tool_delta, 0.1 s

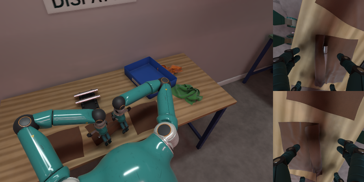R -101 917 582, -7 100 7, 66 10 -75, 101, tips 0 -59 145, 12 59 146, -12 58 146. L -198 915 501, -7 99 8, -66 -11 74, 100, tips 0 59 145, 12 -58 146, -12 -58 146. Base. Camera 977, 1 72 69, 100 -1 0

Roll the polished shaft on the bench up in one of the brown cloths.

R499490504506500500499t500500500i500500500m500500500 L500511503494500500499t500499501i500500500m500500501
